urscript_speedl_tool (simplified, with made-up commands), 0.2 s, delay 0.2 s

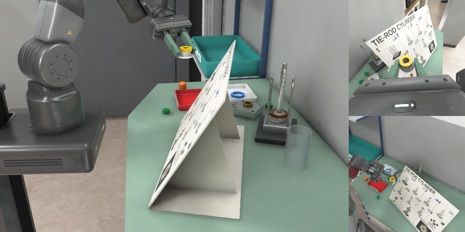R 23 294 1024, 41 49 -77, -88 0 -47, 39. Base. Camera 531, -1 44 90, 100 2 0

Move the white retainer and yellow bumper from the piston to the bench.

speedl(in_tool([-0.220, 0.082, 0.049, 0.00, 0.00, 0.00]), a=5)
rq_move(187)
set_base([0.000, 0.000, 0.00])
